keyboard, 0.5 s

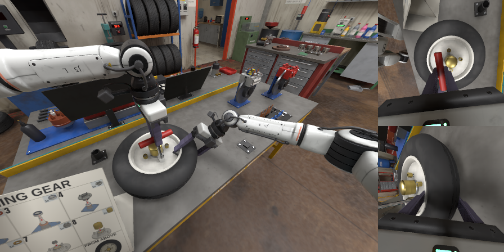R -18 489 344, -70 71 -9, 71 70 9, 94. L -112 334 290, -2 100 2, -57 -3 82, 21. Base. Head 0 43. Camera 1366, 0 68 73, 100 0 0

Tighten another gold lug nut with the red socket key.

R> x10 L> f1 e1 z45
